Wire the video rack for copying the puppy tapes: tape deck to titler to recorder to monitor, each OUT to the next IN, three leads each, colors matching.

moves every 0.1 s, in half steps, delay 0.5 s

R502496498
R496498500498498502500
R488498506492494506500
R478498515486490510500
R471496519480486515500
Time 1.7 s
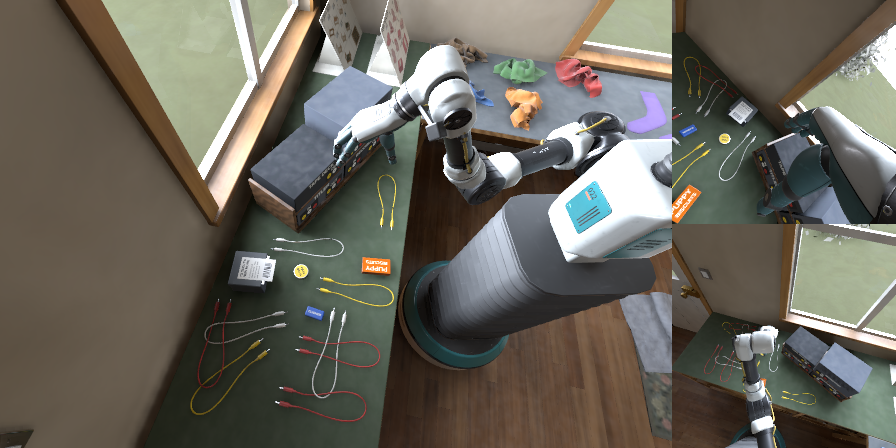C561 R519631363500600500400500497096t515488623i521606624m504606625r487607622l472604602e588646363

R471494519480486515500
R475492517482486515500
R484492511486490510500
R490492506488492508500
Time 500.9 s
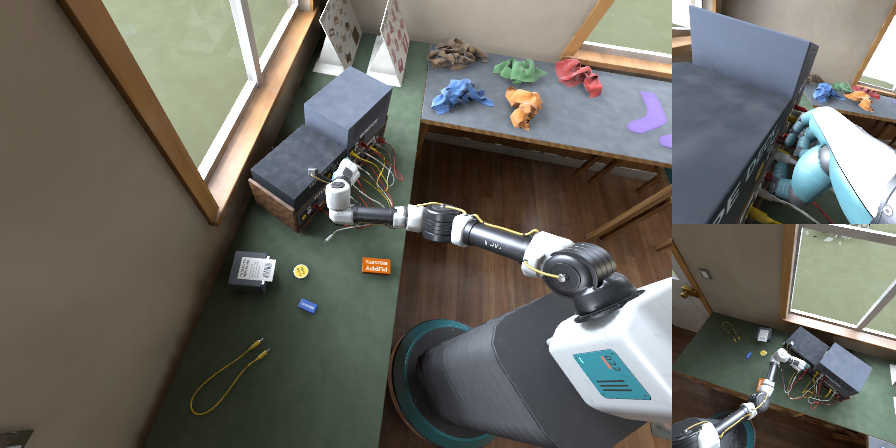C561 R508725428482585550553466578012t518528607i518566608m506543574r490540565l478539559e580690357

R503556394480480509500
R513562398476476509500
R523564401474480505500
R535568405474486503500
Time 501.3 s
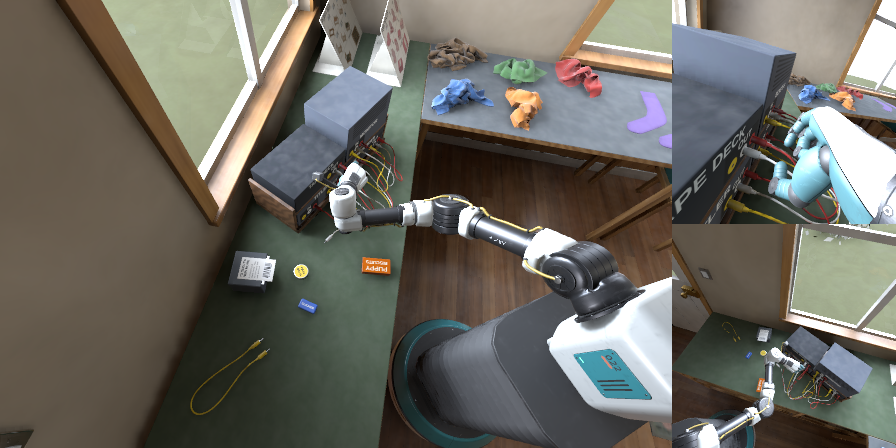C561 R514718416485584552557465574012t518528607i518566608m506543574r490540566l478539559e587688363

R541566413474494499500
R540554427478498497500
R536542441482500495500
R529528457486500496500
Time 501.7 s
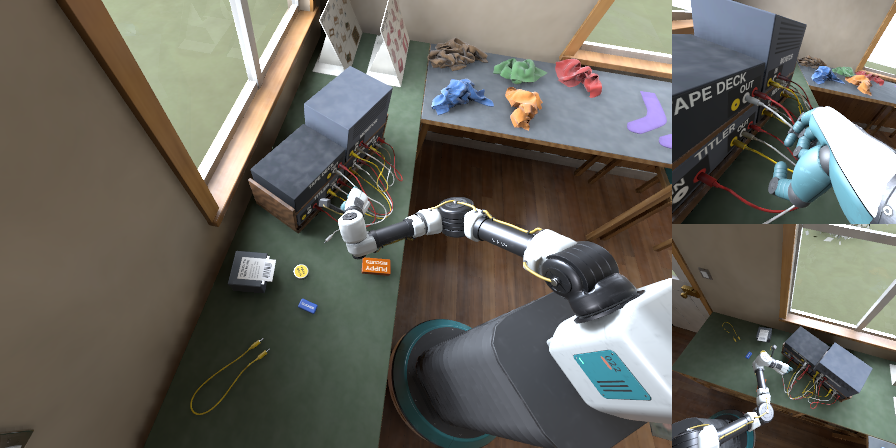C561 R515730395474589539549477584012t518528607i518566608m506543574r490540566l478539559e594693364

R521516471490500498500
R508504484494500498500
R502500494
R500498498
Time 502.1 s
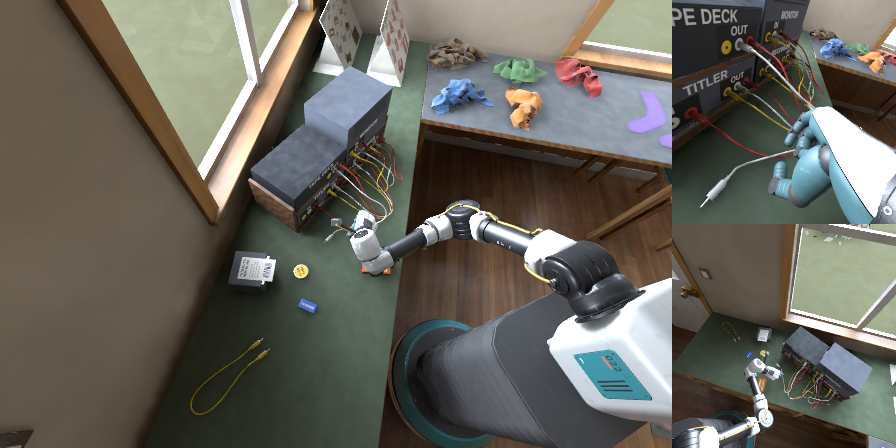C561 R523743378473594522545492589012t518528607i518566608m506543574r490540566l478539559e602698364

hold
hold
hold
hold
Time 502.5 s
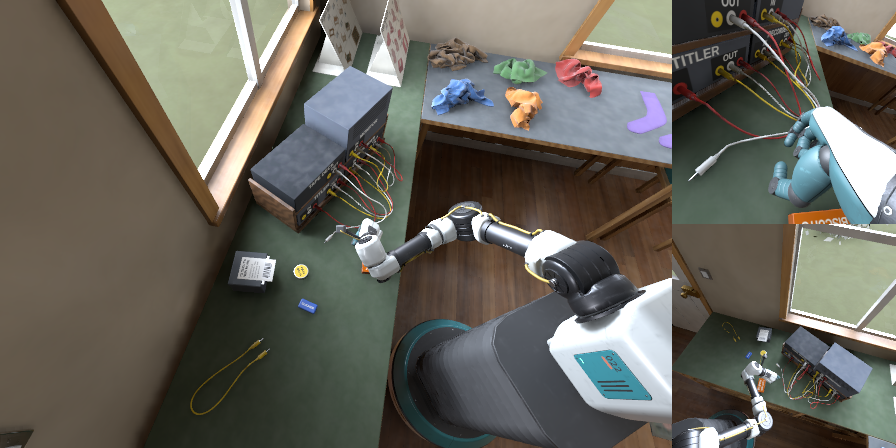C561 R525745374475595518545495589012t518528607i518566608m506543574r490540566l478539559e604699364

R498498500
hold
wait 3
B500495495
B499486484
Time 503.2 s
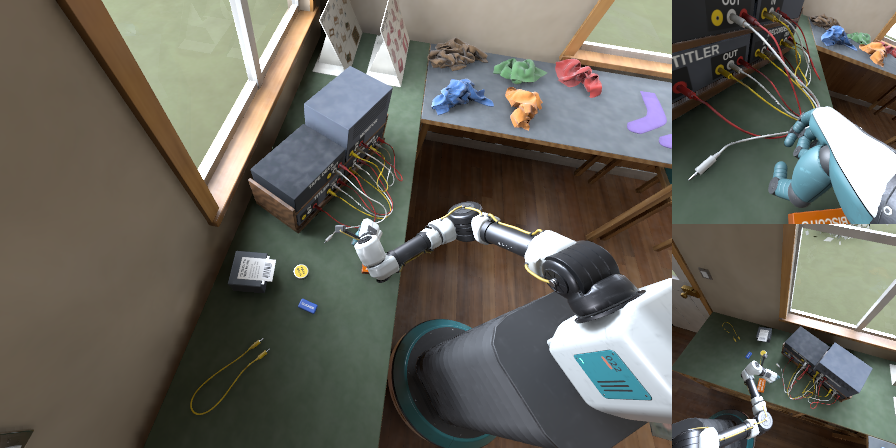C561 R525745374475595518545495589012t518528607i518566608m506543574r490540566l478539559e603699363

B498475470
B496467460
B495462454
B495461454
B496464457
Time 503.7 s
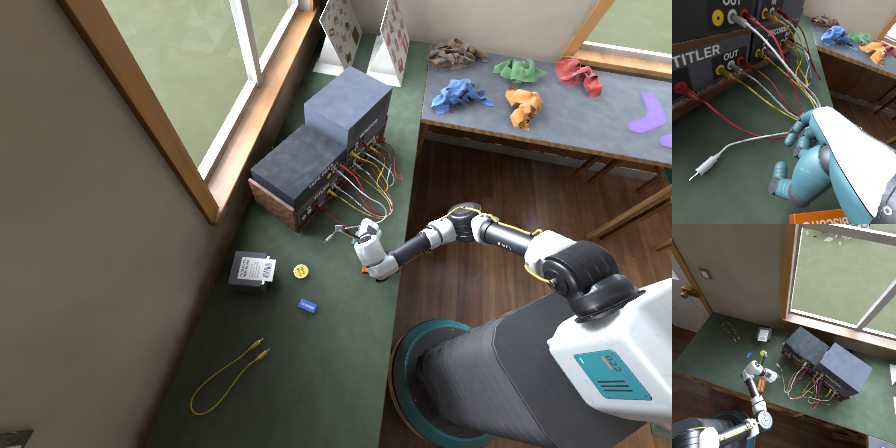C561 R525745375475595518545495589012t518528607i518566608m506543574r490540566l478539559e604699364

B497472466
B498482477
hold
hold
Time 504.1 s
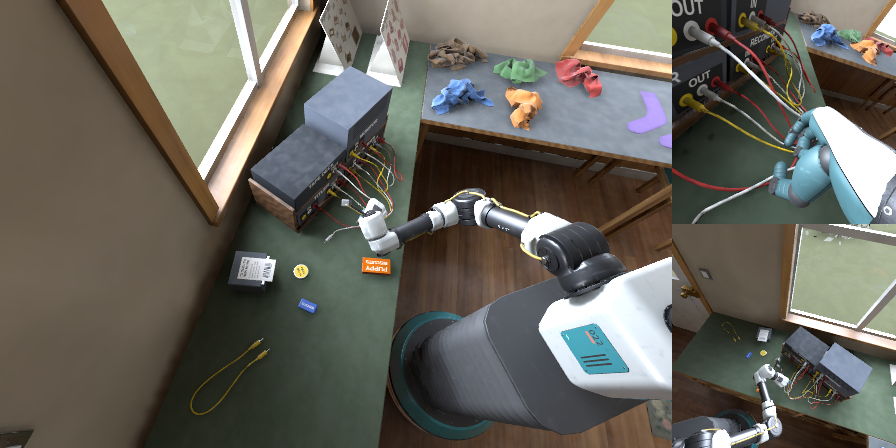C561 R533746400477595520554495584012t518528607i518566608m506543574r490540566l478539559e610699380

hold
hold
hold
hold
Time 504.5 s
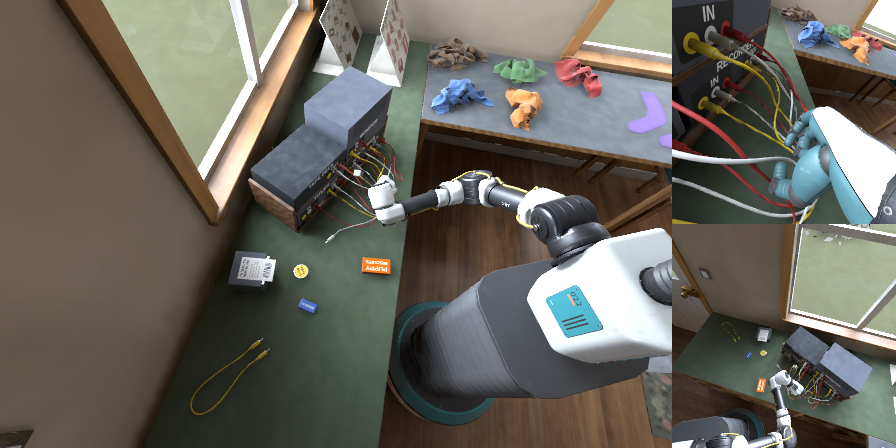C561 R544746423479595522562495578012t518528607i518566608m506543574r490540566l478539559e619699395

hold
hold
hold
hold
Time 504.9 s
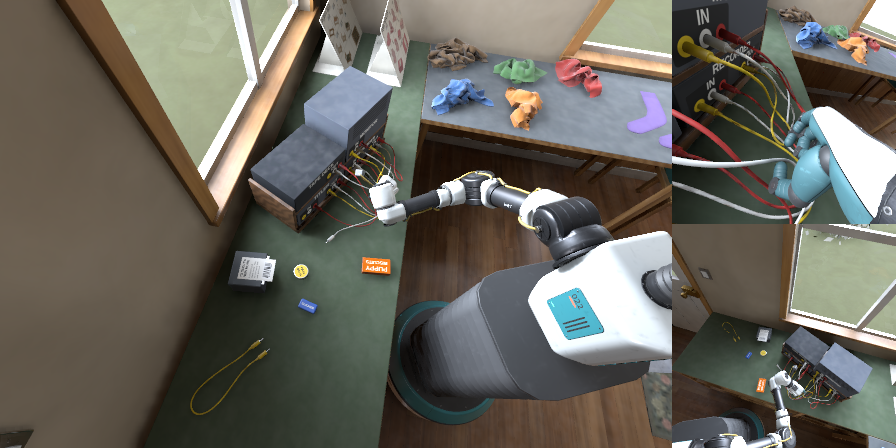C561 R545745422479595523563495578012t518528607i518566608m506543574r490540566l478539559e619699395

hold
R491488496500492500500
R480478489500482500500
R465468478498470502500
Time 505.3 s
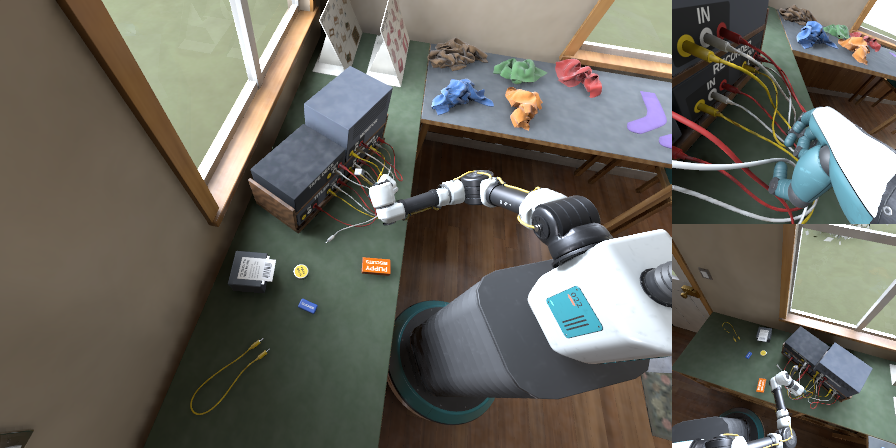C561 R544746423479595523563495578012t518528607i518566608m506543574r490540566l478539559e619699395

R459466465498462502500
R458468447498458502500
R458472428498458502500
R463478409497460505500
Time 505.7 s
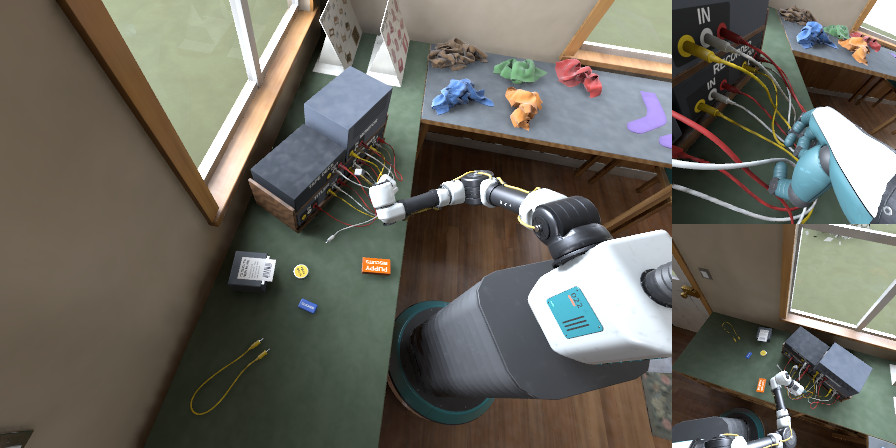C561 R544745422479595522562495579012t518528607i518566608m506543574r490540566l478539559e619699395

R464482395495464505500
R469488386493468505500
R470490383493470505500
R469494388494466503500
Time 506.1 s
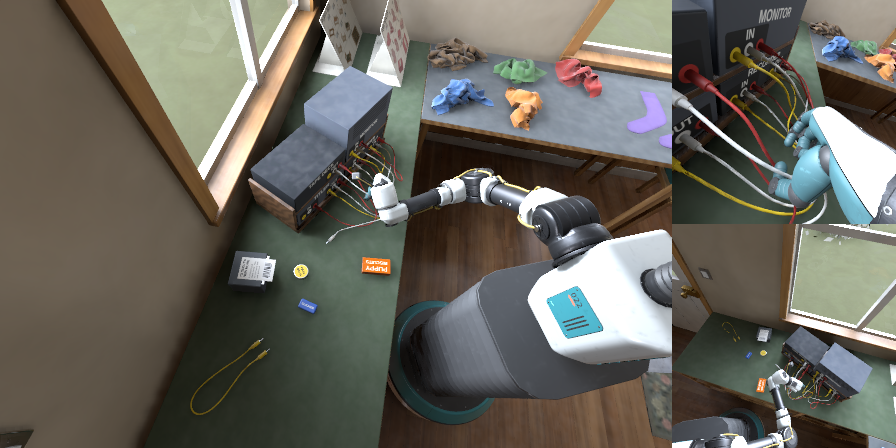C561 R537740416474595516542496591012t518528607i518566608m506543574r490540566l478539559e619698396

R468498402494464501500
R466502427498460500500
R465504454500458500500
R468508479504458499500
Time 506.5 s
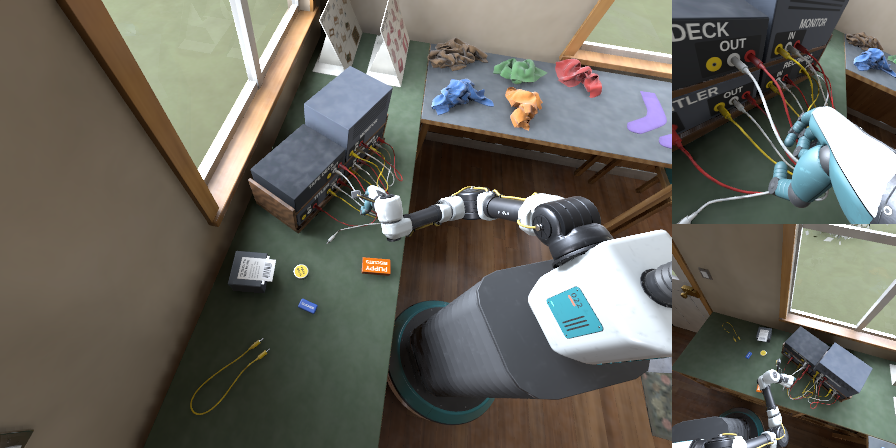C561 R530736397469595506519500598012t518528607i518566608m506543574r490540566l478539559e617710383

R468508494504458501500
R472510503504458501500
R475510509504458501500
R476512515506458499500
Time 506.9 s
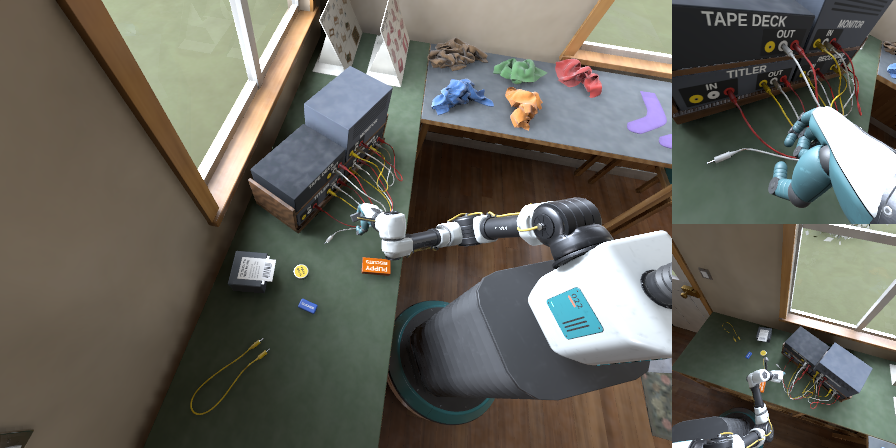C561 R523736378467594495496504600012t518528607i518566608m506543574r490540566l478539559e615720366

R479512516506458501500
R479510520504458501500
R482508522502458502500
R484506525502458502500
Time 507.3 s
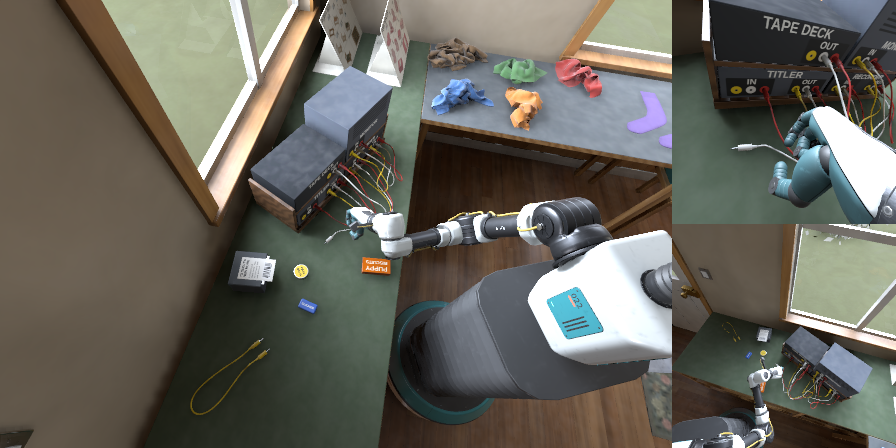C561 R517738376470595489469501595012t518528607i518566608m506543574r490540566l478539559e616719368

R485506527500458502500
R487500531499458504500
R486496535495460505500
R486494537487464508500
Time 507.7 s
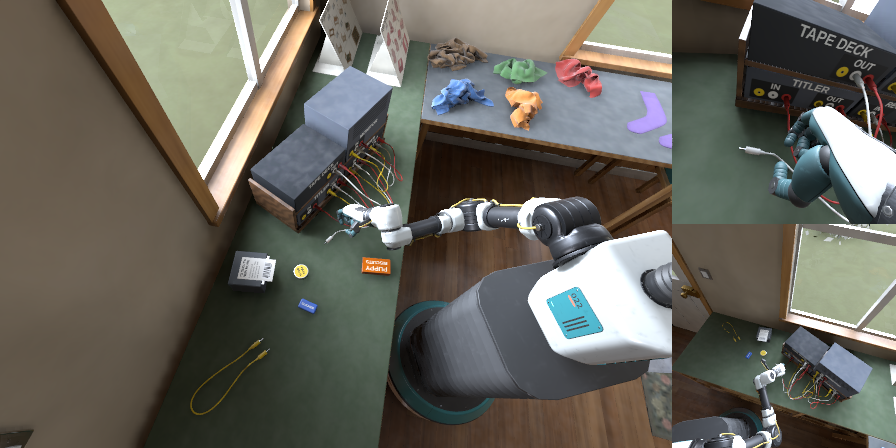C561 R513741379474595484443498582012t518528607i518566608m506543574r490540566l478539559e618713379

R486496537479472510500
R489510528476488511500
R491526518476500511500
R497536505483506505500
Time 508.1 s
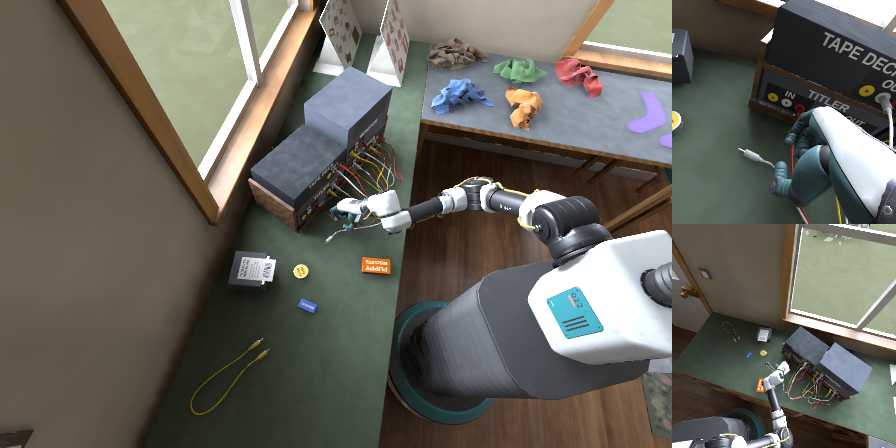C561 R510743384478595478423497564012t518528607i518566608m506543574r490540566l478539559e620701393

R500534498
R501520496498502500500
hold
hold
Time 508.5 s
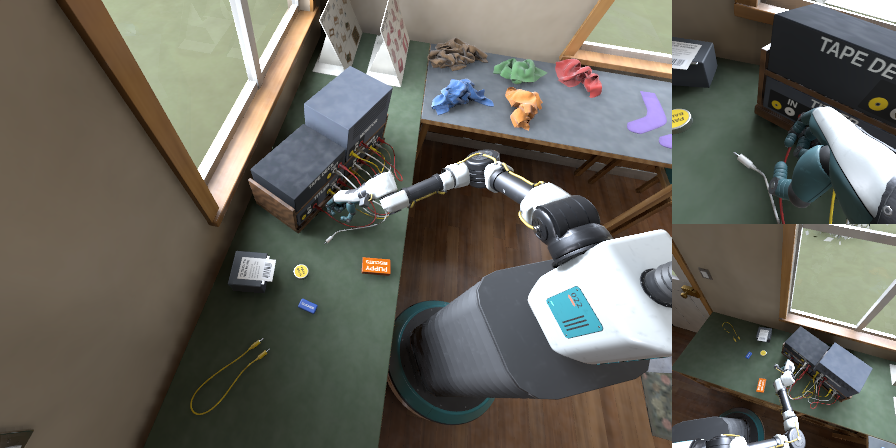C561 R507744391477590462413499549012t518528607i518566608m506543574r490540566l478539559e620688404

hold
R502498498
R499500494
R489508472500504500500
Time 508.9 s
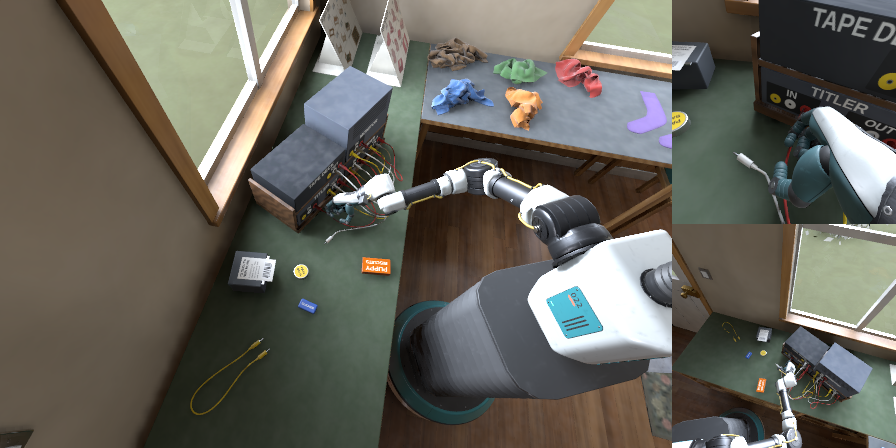C561 R507750391475587457414500550012t518528607i518566608m506543574r490540566l478539559e620693400

R478516447500508500500
R474524436500512500500
R476528445500512500500
R485534460500510500500
R491538475500510500500
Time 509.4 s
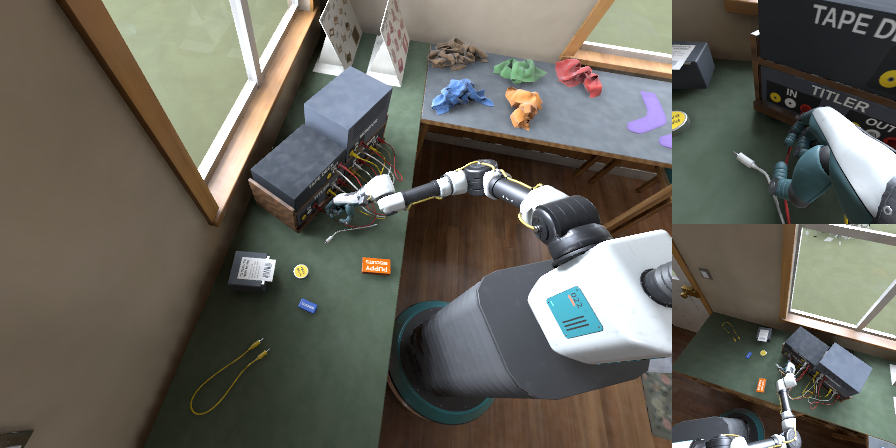C561 R507750391475587457414500551012t518528607i518566608m506543574r490540566l478539559e620693400

R498536488
R499532496
R502524500
R502516498
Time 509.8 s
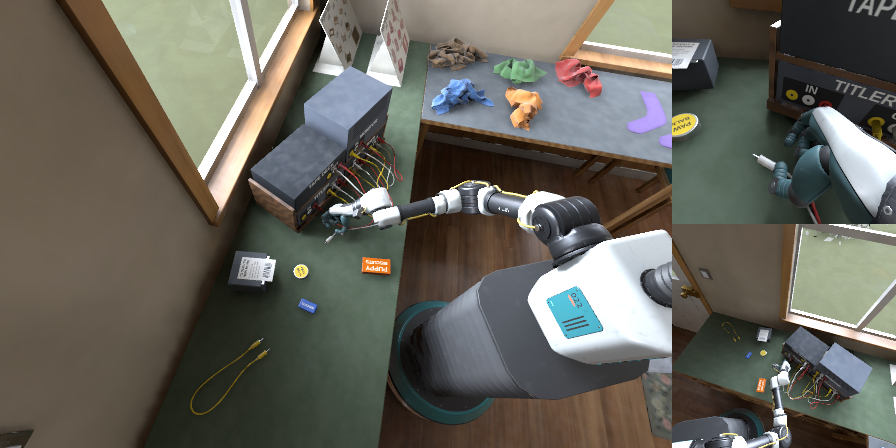C561 R502754381472587458417500556012t518528607i518566608m506543574r490540566l478539559e617706388

R502510498
R500506498
R502504498l501499500
hold
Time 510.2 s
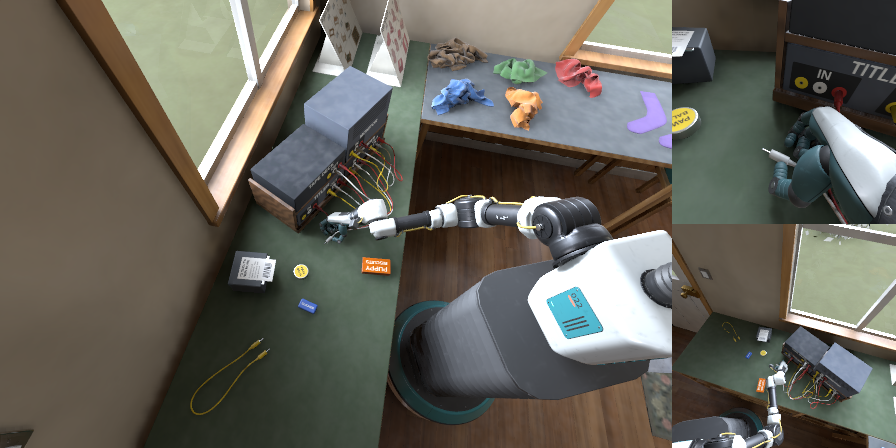C561 R501762378470587460420500560012t518528607i518566608m506543574r490540566l478539559e616712379

hold
Rt500505500i501495500
hold
Ri500495500
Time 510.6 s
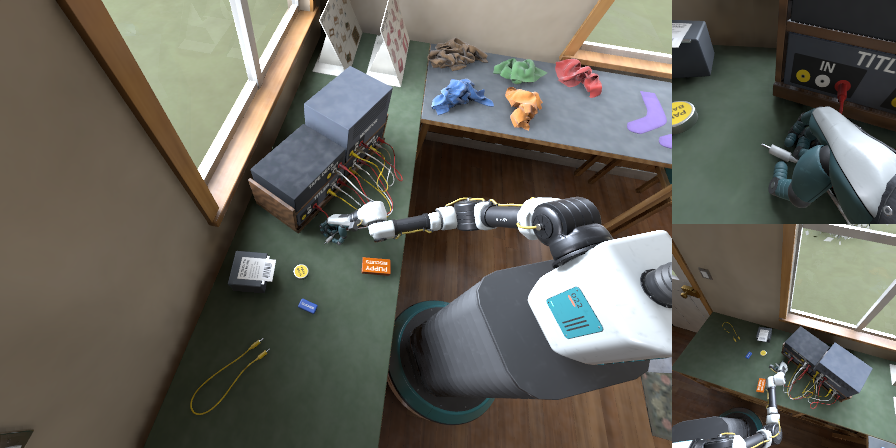C561 R501764378470587460420500559012t518528606i518566608m506543574r490540566l479539559e615713378

Ri500495500
Ri500495500
Rt499502500i500495500
Rt499503500i500497500
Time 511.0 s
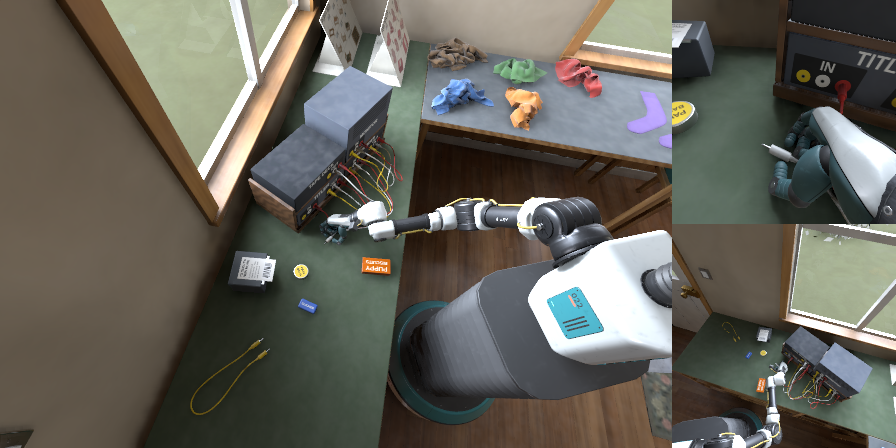C561 R501764378470587460419500559008t518530606i518564608m506543574r490540566l479539560e615713378

Rt500502499i501497499m500500499
Rt500506497i501493497m500500497r500500497l500500498
Rt501509495i502490494l500500497
Rm500500497
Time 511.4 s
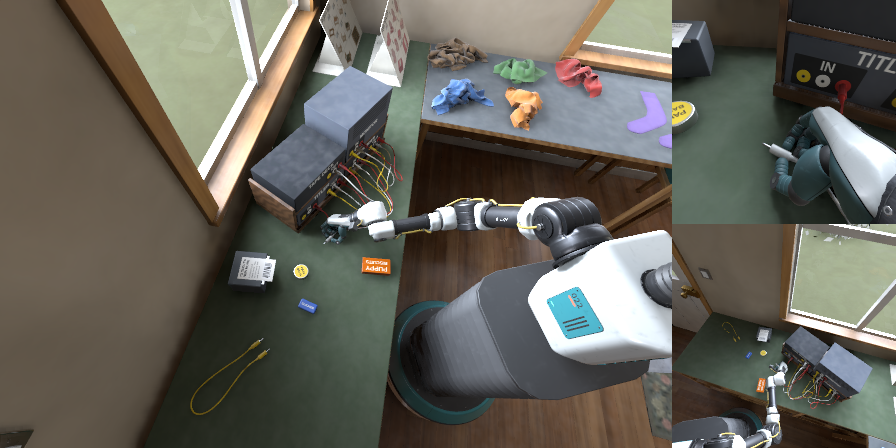C561 R501764378470587460419500559003t518533606i518559608m506543574r490540566l479539560e615713378

Rt501509496m500500497r500500497l501500497
Ri502491496m500500497
Rm500500497r500500497l501501498
Rm500500497r499500497l500500498
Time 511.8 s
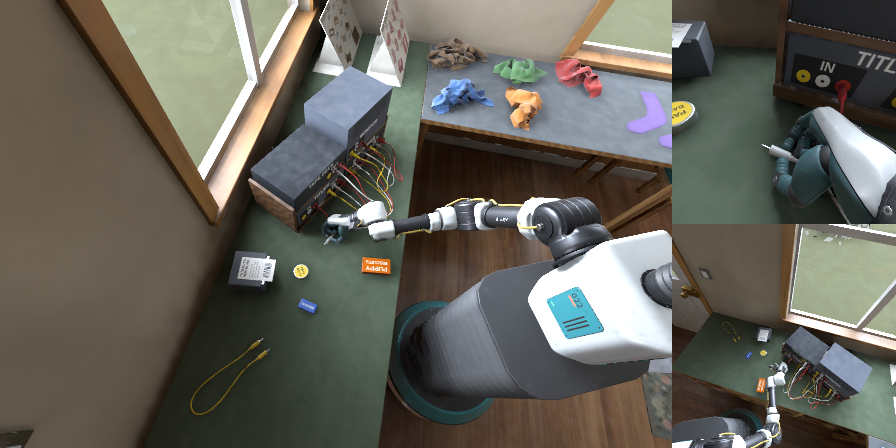C561 R501764378470587460419500559001t518534606i519557608m506543573r491540565l479539559e615713378

hold
Rt501509496m500500497r500501497l500500498
R502500500504500501500
R504496499513500504500
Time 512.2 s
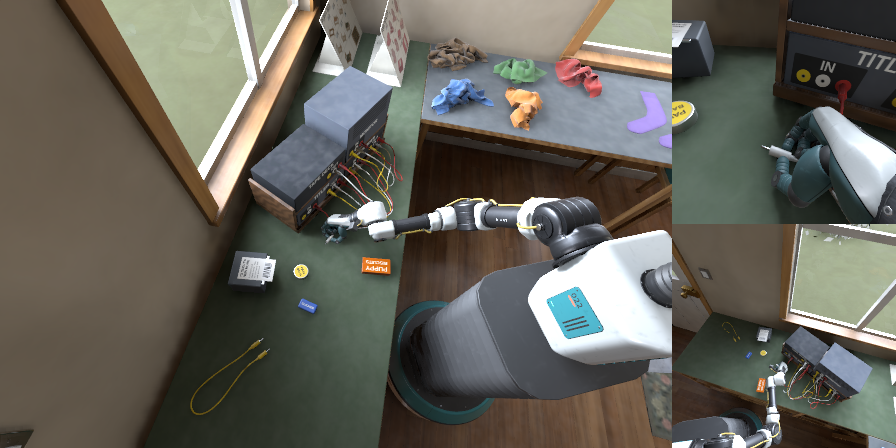C561 R501764378470587460419500559000t518535606i519556607m506543569r491540561l480539556e615713378

R504492501524498508500i500490495m500501498r499501499l500501499
R507486503532496510500
R507482505537496512500r499501499l500501499
R507478503539496513500t500506497i501493496m500501499r500501499l500501499
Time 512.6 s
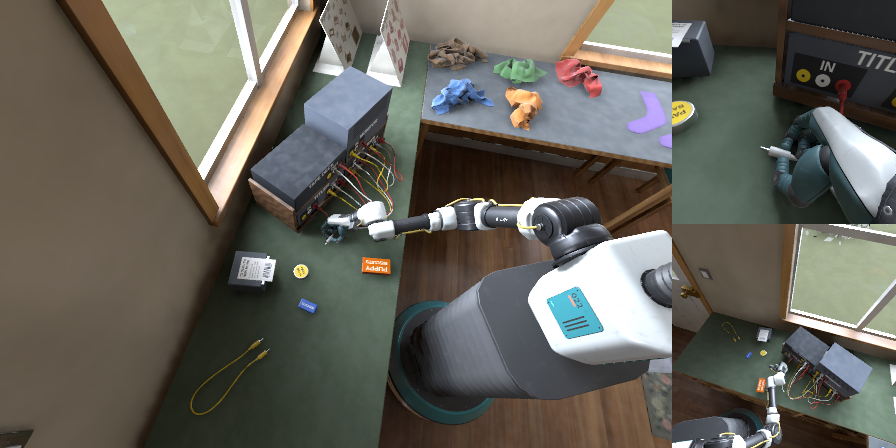C561 R501764378470587460420500559000t518535606i520556608m506543566r490540559l479539553e615713378

R507476505537498514500t500504498i501495497r500502499
R509474504537498514500
R512470508537500516500m500500501r500501500
R512464510536500520500
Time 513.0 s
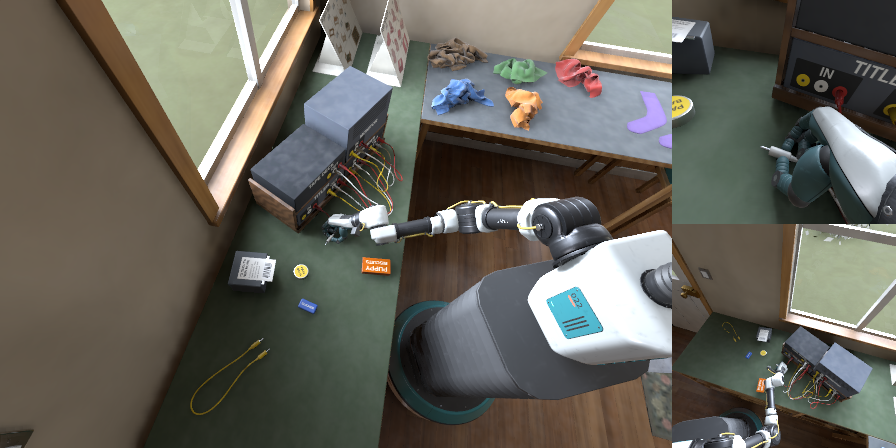C561 R501764379467590471419489558000t518535606i518556608m506544563r490541557l479540552e617715376

R515454516527500524500t501505498
R520444519515502526500t501506498i501494497
R522436520497504527500i501493497
R522434518482506526500i501494497
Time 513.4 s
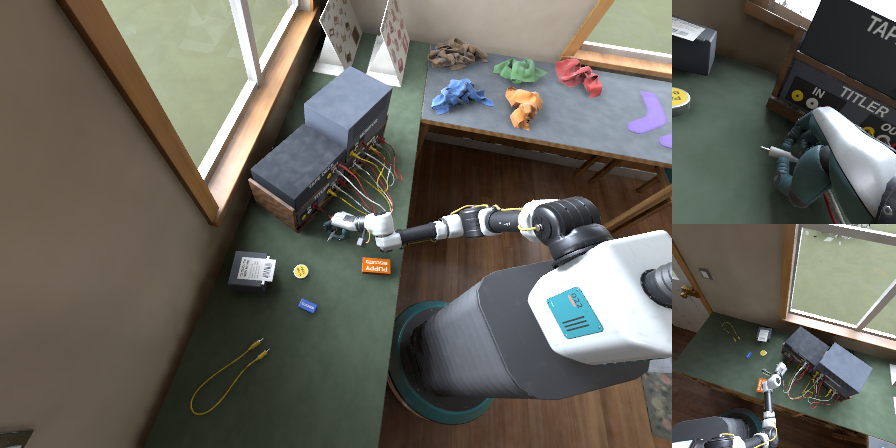C561 R502760381460591493420469551001t517534606i518556608m506545562r490543556l478541551e622717373

R522432518471510522500t501508496i502493496
R522428520469516518500t500506497i501495497m500500499
R521432516478520514500
R521438514494522511500
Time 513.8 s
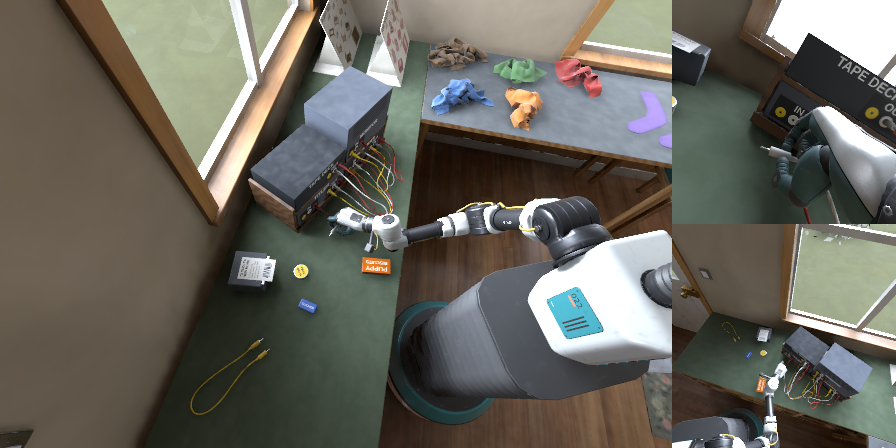C561 R505752385448585510426449544001t517534606i518556608m506545563r490543556l478541551e627715377

R516452509505518507500t501507497i501493497
R509466504509514502500t502508497i502492496
R502482502508508501500
Rt501505498i501495497
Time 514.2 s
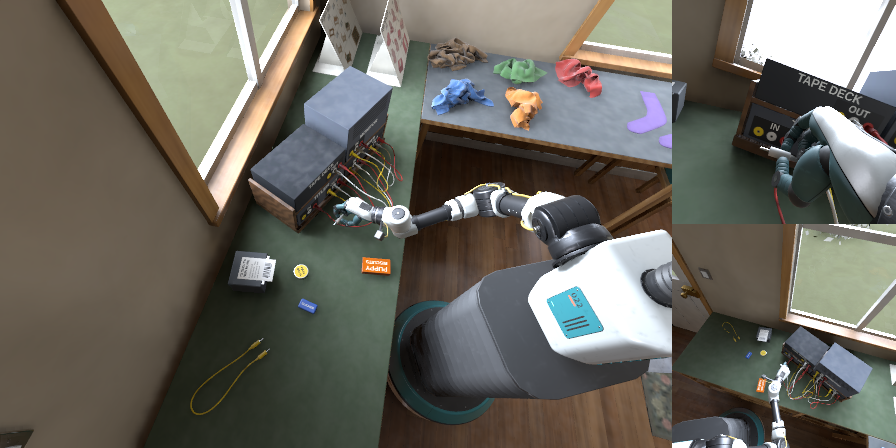C561 R508739389436577502437446556001t517534606i519556608m506545563r490543556l478541551e632705390

Rm500500501
hold
hold
hold
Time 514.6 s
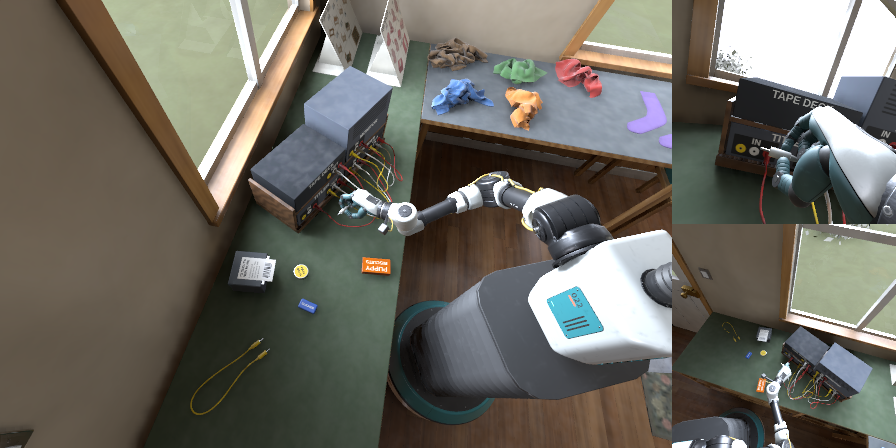C561 R512730392432573509447444563001t517534606i519556608m506545562r490543556l478541551e633701394

hold
hold
hold
B502501502
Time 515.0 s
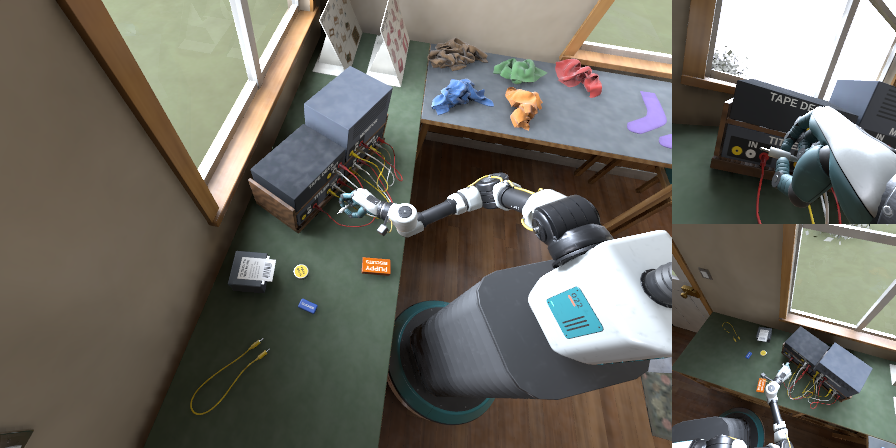C561 R511729392433573511448442563001t517534607i519556608m506545563r490543556l478541551e633701394

B509507514
R499498496 B521516531
B532525548
B537530556
B536529555
B530523544
B518513526
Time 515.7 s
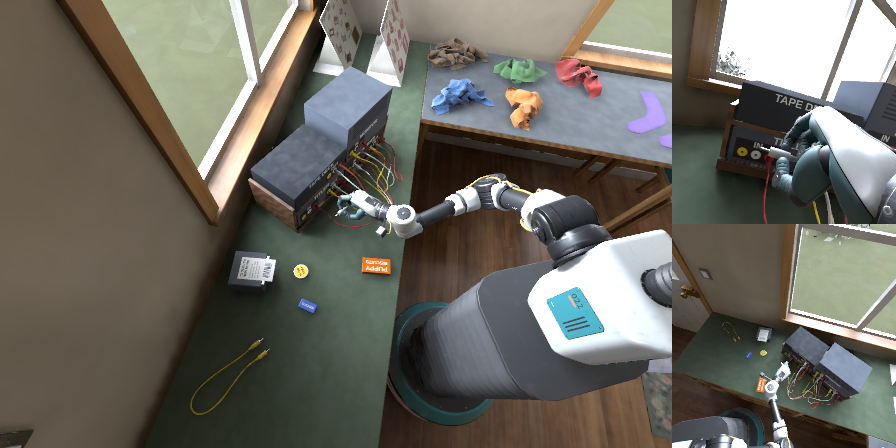C561 R508729388432573509447442562001t517534607i519556608m506545563r490543556l478541551e631701392

hold
hold
hold
hold
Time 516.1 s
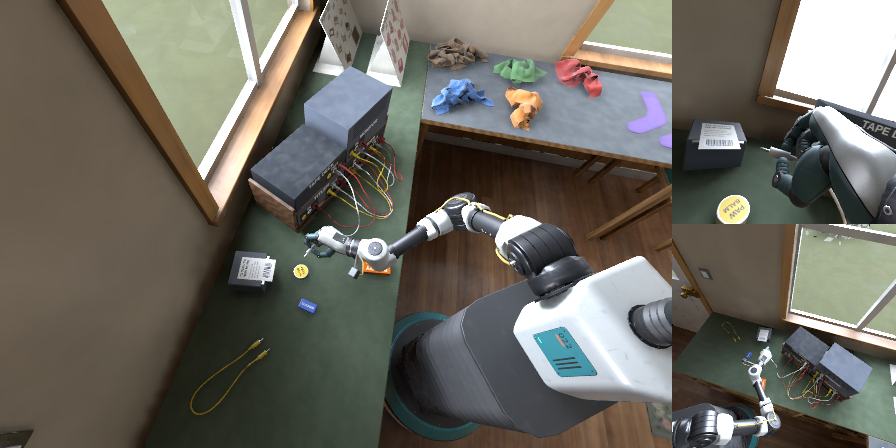C561 R482729349432573499438442553001t517534607i519556608m506545563r490543556l478541551e605702374

hold
hold
hold
hold
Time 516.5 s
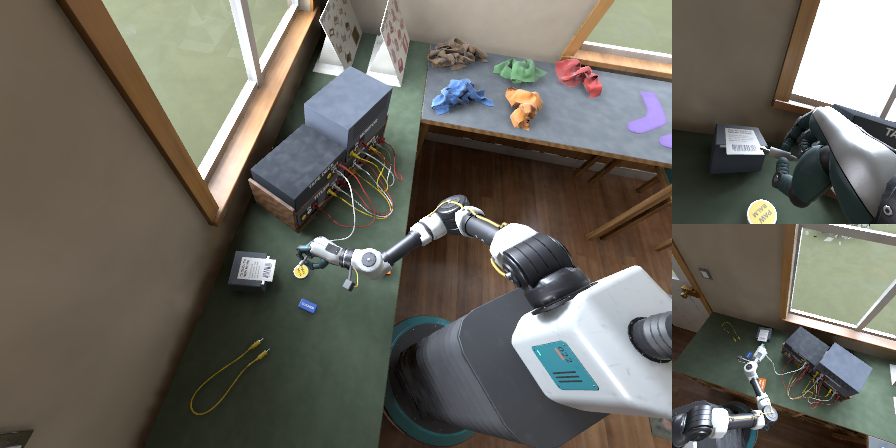C561 R479729344432573497437442552001t517534607i519556608m506545563r490543556l478541551e597700370

hold
hold
Rt502506497i500495498
E492501
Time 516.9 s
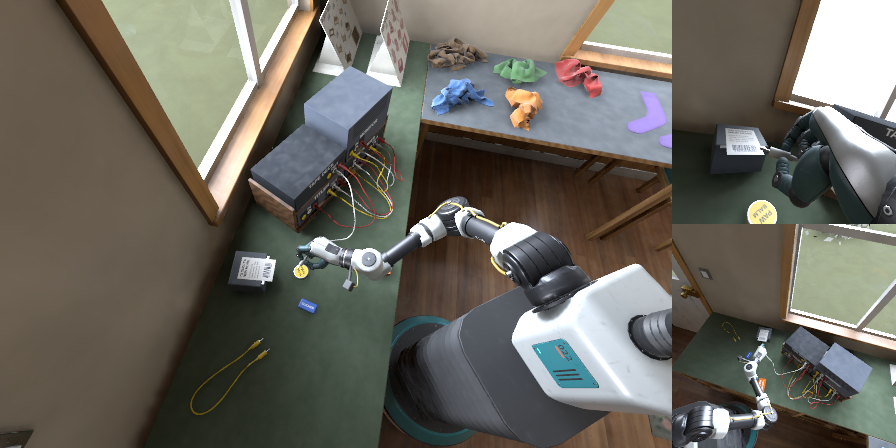C561 R479729343432573497436442551001t517534607i519556608m506545563r490543556l478541551e598702369

E469503
E435506
E401509
E377512
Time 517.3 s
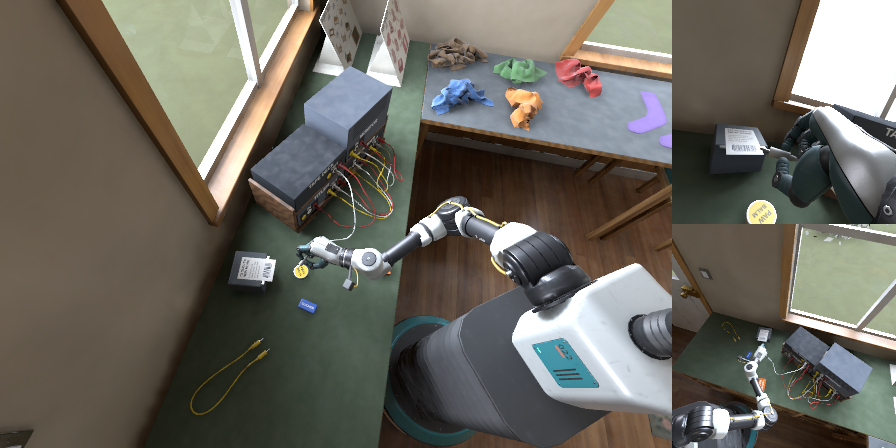C561 R479729343432573497436442551001t517534607i519556608m506545563r490543556l478541551e597701369

E367513
E374512
E398510
E434506
